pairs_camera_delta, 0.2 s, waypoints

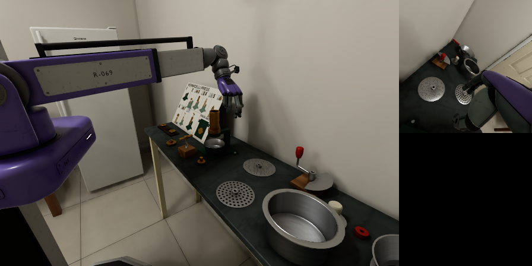R 132 -83 716, 3 91 40, 38 37 -85, 54, tips 15 13 122, 24 82 123, 6 82 123, -8 32 78, -18 32 70. Base. Camera 447, -3 -92 -40

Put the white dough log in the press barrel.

position x=+61 y=+49 z=-66 rotation rx=-0.3 ry=-7.8 rz=-3.8 thumb thumb_x=-1 thumb_y=-1 thumb_z=+0 index index_x=+0 index_y=+0 index_z=+0 middle middle_x=+0 middle_y=+1 middle_z=+0 ring ring_x=+0 ring_y=-1 ring_z=-2 little little_x=+0 little_y=+0 little_z=+1
